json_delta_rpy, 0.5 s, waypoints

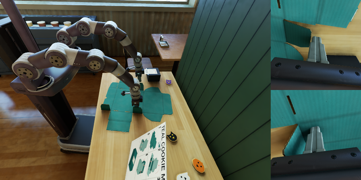R 582 -75 796, 10 -1 -100, 0 100 -1, 0. L 584 212 822, 13 -1 -99, 1 100 0, 0. Base. Camera 598 -667 1545, -4 72 -69, 100 9 3

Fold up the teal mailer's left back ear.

{"right": {"position": {"x": -0.6, "y": 0.0, "z": -7.9}, "rotation": {"roll": 0.2, "pitch": -0.2, "yaw": -0.1}}, "left": {"position": {"x": 1.8, "y": 2.2, "z": -26.0}}, "base": {"forward": -0.2, "left": 0.3, "turn_left": 0.0}}
